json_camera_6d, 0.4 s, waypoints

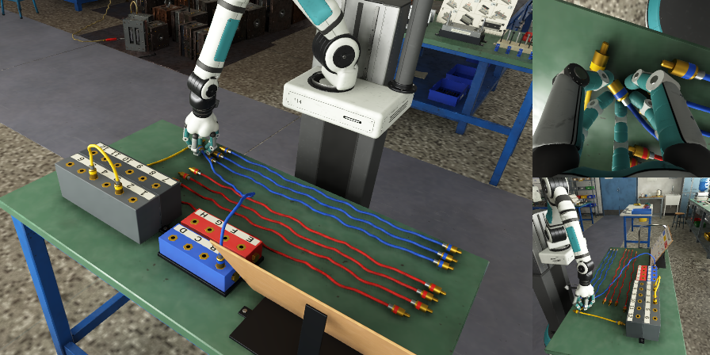R -211 -96 1482, -12 68 73, 27 73 -63, 29, tips 0 -29 147, 20 -7 147, 12 16 147, -11 15 147, -18 -5 147. Base. Camera 798, 6 -82 -57
{"arm": {"position": [-0.211, -0.096, 1.482], "rotation": [0.955, -0.120, 0.271, 0.270, 0.725, -0.633], "gripper": 0.029, "thumb": [0.000, -0.029, 0.147], "index": [0.020, -0.007, 0.147], "middle": [0.012, 0.016, 0.147], "ring": [-0.011, 0.015, 0.147], "little": [-0.018, -0.005, 0.147]}, "base": [0.000, 0.000, 0.000]}

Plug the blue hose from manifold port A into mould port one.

{"arm": {"position": [-0.210, -0.097, 1.478], "rotation": [0.955, -0.121, 0.270, 0.209, 0.922, -0.327], "gripper": 0.027, "thumb": [0.000, -0.029, 0.147], "index": [0.013, -0.005, 0.147], "middle": [0.011, 0.015, 0.147], "ring": [-0.010, 0.014, 0.146], "little": [-0.015, -0.005, 0.147]}, "base": [0.000, 0.000, 0.000]}
